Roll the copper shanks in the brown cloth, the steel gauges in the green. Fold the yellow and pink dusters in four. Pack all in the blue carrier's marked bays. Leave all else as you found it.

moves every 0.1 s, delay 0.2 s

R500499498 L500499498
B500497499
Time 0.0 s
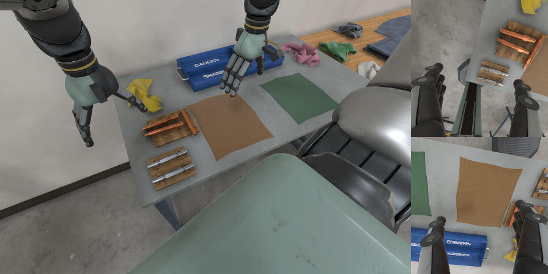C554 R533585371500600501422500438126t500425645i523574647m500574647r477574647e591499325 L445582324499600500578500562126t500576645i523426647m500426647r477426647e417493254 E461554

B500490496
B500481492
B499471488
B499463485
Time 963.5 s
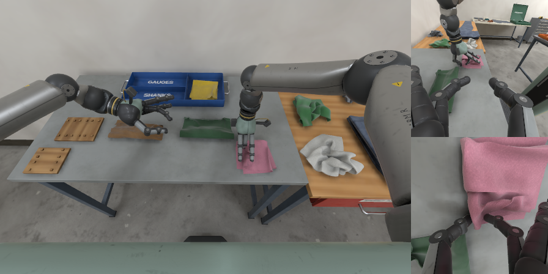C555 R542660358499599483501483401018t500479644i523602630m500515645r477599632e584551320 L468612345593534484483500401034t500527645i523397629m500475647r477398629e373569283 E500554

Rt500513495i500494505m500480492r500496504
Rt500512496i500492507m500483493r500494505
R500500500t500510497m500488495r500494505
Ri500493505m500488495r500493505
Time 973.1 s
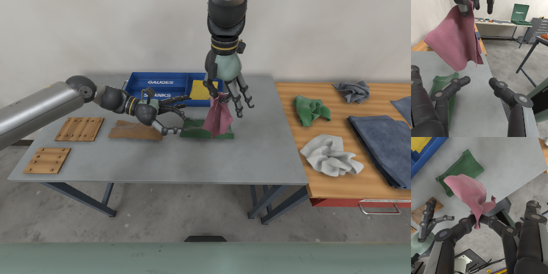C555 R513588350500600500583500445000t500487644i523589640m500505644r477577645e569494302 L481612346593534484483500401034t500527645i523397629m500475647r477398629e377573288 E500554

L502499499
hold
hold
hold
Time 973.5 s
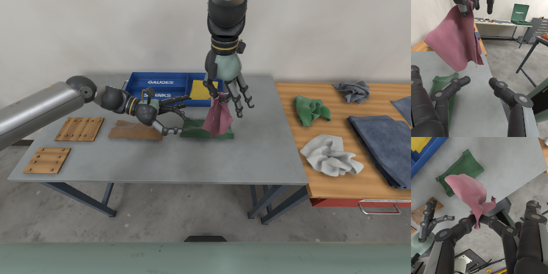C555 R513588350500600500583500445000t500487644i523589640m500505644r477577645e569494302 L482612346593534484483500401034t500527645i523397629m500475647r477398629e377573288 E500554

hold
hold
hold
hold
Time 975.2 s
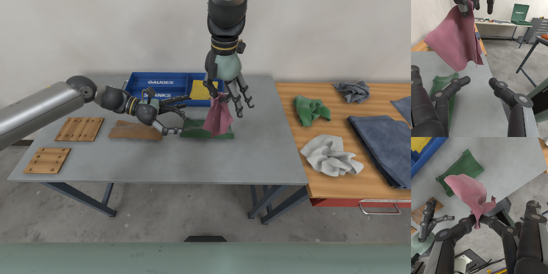C555 R513588350500600500583500444000t500487644i523589640m500505644r477577645e569494302 L482612346593534484483500401034t500527645i523397629m500475647r477398629e377573288 E500554

L519501500500496500500t500494498i500504504m500510497r500504504
L521501500500497500500t500499500i500499500m500501500r500499500
L520501500500497500500t500496500i500501501m500505499r500501501
L517501499t500501501i500498498m500496501r500499499
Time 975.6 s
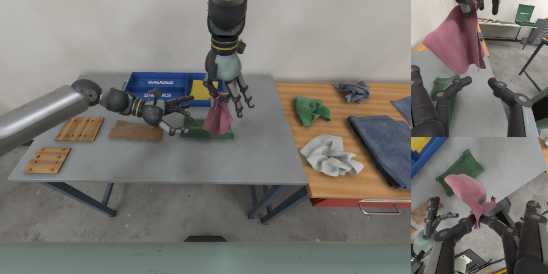C555 R513588350500600500583500444000t500487644i523589640m500505644r477577645e570494302 L488613346593534489488500401027t500524644i523398630m500480646r477398630e378575289 E500554

L514502498m500497501r500498498
L513503498
L513503497e507502507
L512504498e506501506
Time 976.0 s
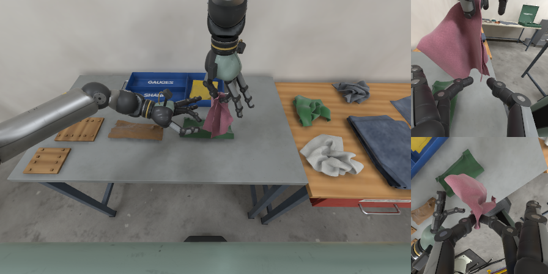C555 R513588350500600500583500444000t500487644i523589640m500505644r477577645e569494302 L495614346594534491491500400025t500523645i523399631m500480646r477400631e381578290 E500554

L510503498
L508502498
L505501498
hold
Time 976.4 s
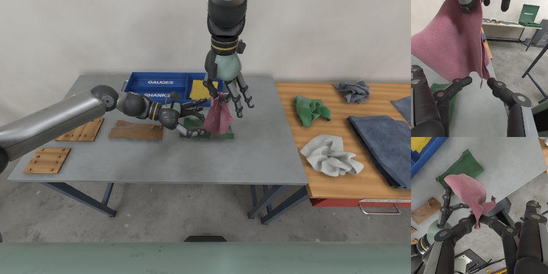C555 R513588350500600500583500444000t500487644i523589640m500505644r477577645e569494302 L500616346594534491491500400027t500524645i523399631m500479647r477399631e383579292 E500554

L501500498
hold
hold
Lt500498500i500498498m500502500r500498498
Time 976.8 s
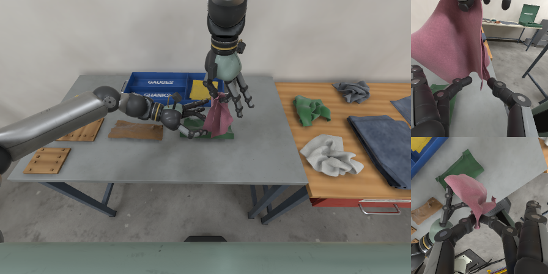C555 R513588350500600500583500444000t500487644i523589640m500505644r477577645e569494302 L501616346594534491491500400027t500524645i523399631m500479647r477399631e384580293 E500554

Li500499499m500504499
Lt500493498i500501500m500511497r500501500
Lt500499500i500498498m500501500r500498498
L501499499t500496499i500498498m500505499r500498498
Lt500501501i500496496m500498502r500495496
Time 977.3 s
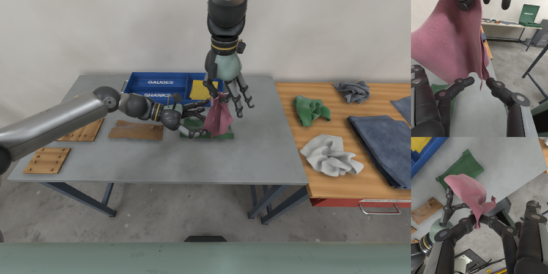C555 R513588350500600500583500444000t500487644i523589640m500505644r477577645e569494302 L501616346594534491491500400018t500520644i523401633m500485645r477402633e384580292 E500554

Lt500500501m500501500
Lt500495499i500498498m500507498r500498498
Lt500498500i500496496m500501500r500497497
Lt500498500m500502500r500498498
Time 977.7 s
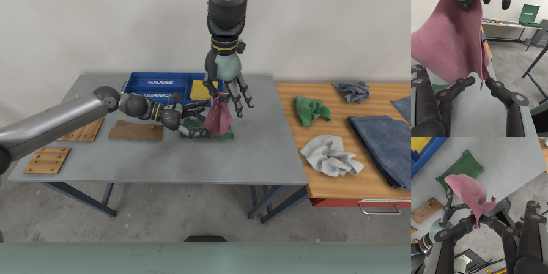C555 R513588350500600500583500444000t500487644i523589640m500505644r477577645e569494302 L501616346594534491491500400017t500520645i523402633m500485646r477400631e384580293 E500554

Lt500494498i500498498m500507497r500500499
Lt500498501i500495495m500500501r500497497
Lt500499500m500499501
Lt500496499i500496497m500506499r500497497
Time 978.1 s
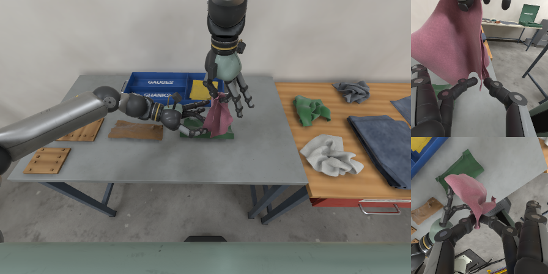C555 R513588350500600500583500444000t500487644i523589640m500505644r477577645e569494302 L501616346594534491491500400007t500515644i523403634m500491644r477402633e384580293 E500554

Lt500499500i500495495m500500501r500495496
Lt500501501
Lt500497499i500498498m500503499r500496497
Lt500500501i500498498m500499501r500497497
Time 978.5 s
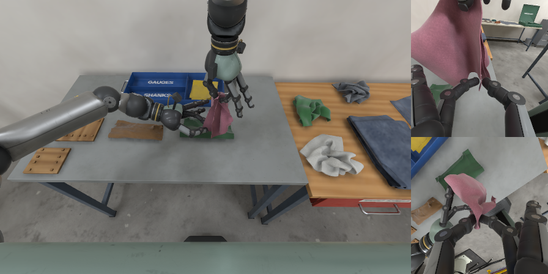C555 R513588350500600500583500444000t500487644i523589640m500505644r477577645e569494302 L501616346594534491491500400004t500514644i523400631m500492645r477402633e384580293 E500554

hold
Lt500496499i500501501m500506498r500500499
Lt500500501i500499500m500500501r500499499
Lt500497500m500503500
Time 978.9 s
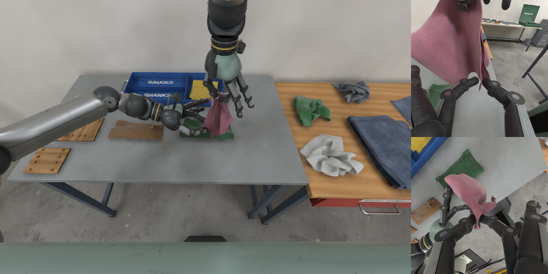C555 R513588350500600500583500444000t500487644i523589640m500505644r477577645e569494302 L501616346594534491491500400005t500514645i523398629m500491646r477398630e384580293 E500554

Lt500496500m500503501
Lt500495500m500504500
Lt500495500m500505500
Lt500494499m500507499
Lt500497499m500504499
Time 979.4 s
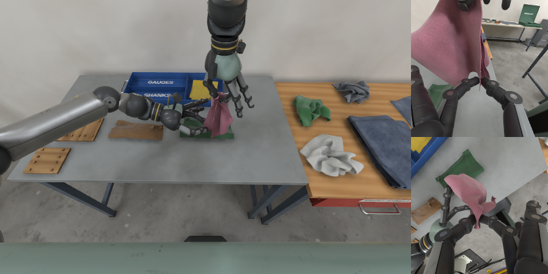C555 R513588350500600500583500444000t500487644i523589640m500505644r477577645e569494302 L501616346594534491491500400001t500511646i523397629m500493648r477397629e384580293 E500554

Lt500491496i500502502m500513494r500502502
Lt500485493i500505505m500521489r500506505
Lt500481491i500506505m500526485r500506505
Li500507505r500506505
Li500506505r500506505
Li500507505r500507505
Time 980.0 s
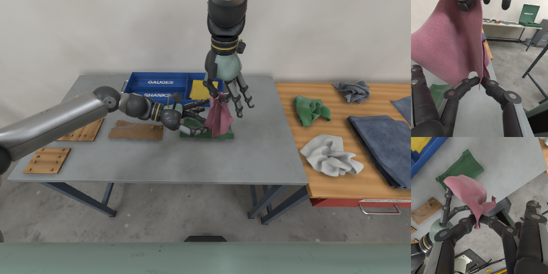C555 R513588350500600500583500444000t500487644i523589640m500505644r477577645e569494302 L501616346594534491491500400000t500511646i523401633m500494648r477402633e384580293 E500554

Li500507504r500507505
Li500506504r500507504
Li500507504r500507504
Li500507504r500506503
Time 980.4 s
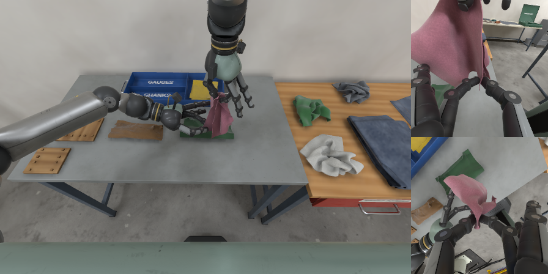C555 R513588350500600500583500444000t500487644i523589640m500505644r477577645e569494302 L501616346594534491491500400000t500511646i523410639m500494648r477409638e384580293 E500554

Lr500506503
Li500504502r500505503
Li500504502r500505502
hold
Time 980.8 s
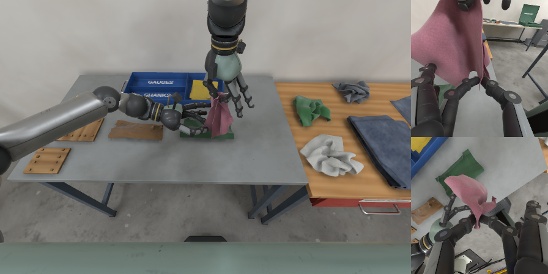C555 R513588350500600500583500444000t500487644i523589640m500505644r477577645e569494302 L501616346594534491491500400000t500511646i523417643m500494648r477417643e384580293 E500554

Li500503501
Lr500501500
hold
hold
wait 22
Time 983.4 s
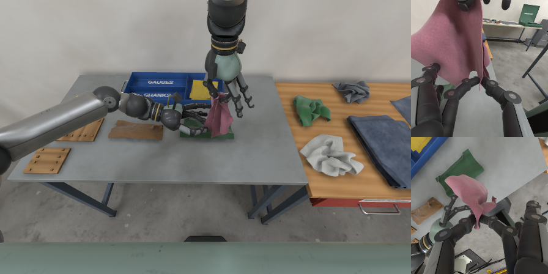C555 R513588350500600500583500444000t500487644i523589640m500505644r477577645e569494302 L501616346594534491491500400000t500511646i523422645m500494648r477423645e384580293 E500554

hold
R501497498500501500500 L499494498502500502500
R502495497500502500500 L496488497503500505500
R503491496501505500500 L494480496505500509500
R503489495501507500500 L492475496506500512500
R503488495500508501500 L491471496507500513500
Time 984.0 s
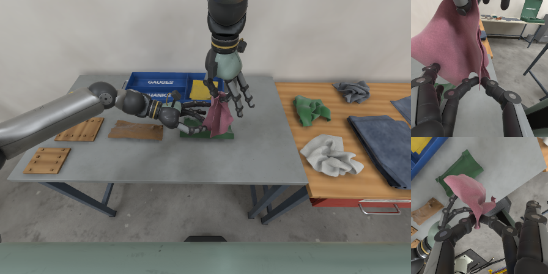C555 R513587349500600500582500442000t500487644i523589640m500505644r477577645e570493302 L499613345592539492491502400000t500511646i523422645m500494648r477423645e383578292 E500554

R504487495500508501500 L491469496508500514500
R505488495500508501500 L492471497507500513500
R504488496500508502500 L493471498505500513500
R505489496499508505500 L495470498503501513500
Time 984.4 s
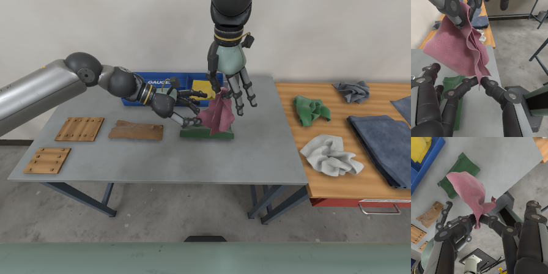C555 R514581348499600500574501433000t500487644i523589640m500505644r477577645e572492300 L495601344582557498490512401000t500511646i523422645m500493648r477423645e380567294 E500554

R506489496499508507500 L496468499502502512500e511467517
R507490496499508508500 L497468499501502512500
R507490496499508508500 L497471499501501511500
R505492497499507507500 L498477498501501509500
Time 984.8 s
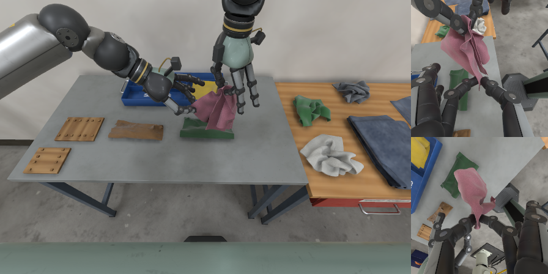C555 R516577347491600500565506424000t500487644i523589640m500505644r477577645e579492298 L491588344571571500486514402000t500511646i523422645m500493648r477423645e382554298 E500554

R503494498500504505500 L499485498500501506500
R501497498500502502500 L499492499500500503500
hold
hold
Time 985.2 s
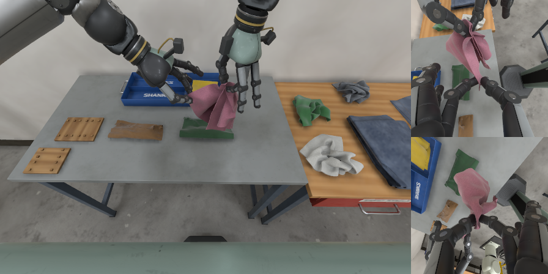C555 R517574346482598500558510419000t500487644i523589640m500505644r477577645e588494297 L490580344562578500484513402000t500511646i523422645m500493648r477423645e386544303 E500554

hold
hold
hold
Rt500512495m500485493r500501500
